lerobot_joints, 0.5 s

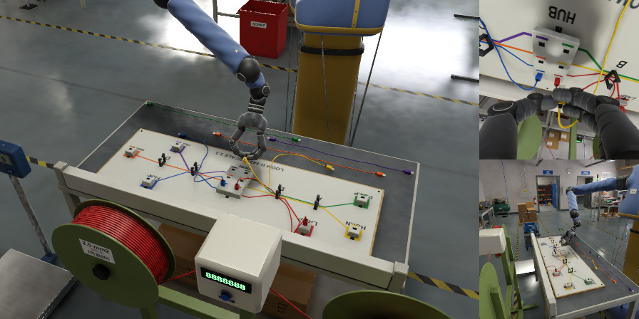R joints 80 55 -116 115 -39 -54 45, 747 -347 147, 60 -14 -79, 8 99 -11, 0, tips 0 -12 159, 15 -2 156, -15 17 164. Torso joints 922. Base. Camera 1974 -199 1184, -76 -10 -64, -13 99 0
{"j1.pos": 79.8, "j2.pos": 55.1, "j3.pos": -115.6, "j4.pos": 115.1, "j5.pos": -39.4, "j6.pos": -53.8, "j7.pos": 45.5, "grip.pos": 0, "thumb_x.pos": 0.0, "thumb_y.pos": -12.5, "thumb_z.pos": 159.4, "index_x.pos": 15.2, "index_y.pos": -2.0, "index_z.pos": 156.1, "middle_x.pos": -15.2, "middle_y.pos": 16.7, "middle_z.pos": 163.9, "t1.pos": 922.1, "forward.pos": 0.0, "left.pos": 0.0, "turn_left.pos": 0.0}

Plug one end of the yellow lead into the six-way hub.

{"j1.pos": 76.8, "j2.pos": 54.5, "j3.pos": -118.2, "j4.pos": 110.3, "j5.pos": -27.0, "j6.pos": -53.9, "j7.pos": 37.2, "grip.pos": 0, "thumb_x.pos": 0.0, "thumb_y.pos": 6.6, "thumb_z.pos": 146.6, "index_x.pos": 15.2, "index_y.pos": -8.8, "index_z.pos": 151.4, "middle_x.pos": -15.2, "middle_y.pos": -11.2, "middle_z.pos": 145.0, "t1.pos": 922.4, "forward.pos": 0.0, "left.pos": 0.0, "turn_left.pos": -0.1}
